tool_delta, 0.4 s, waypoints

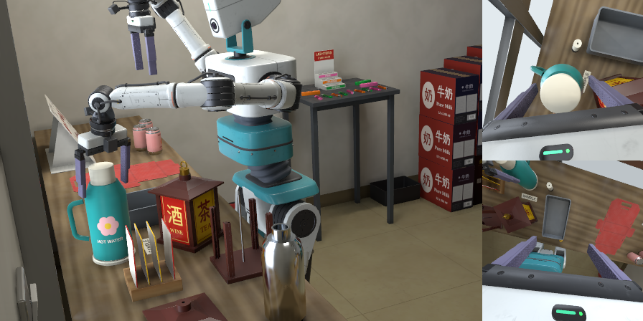R -328 299 1948, 0 100 0, -45 0 89, 128. L -426 564 1602, -16 98 16, 70 0 72, 128. Base. Camera 783, -2 31 95, 100 7 0

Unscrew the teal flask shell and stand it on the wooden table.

R500500500 L499501503478500599500 B500500500
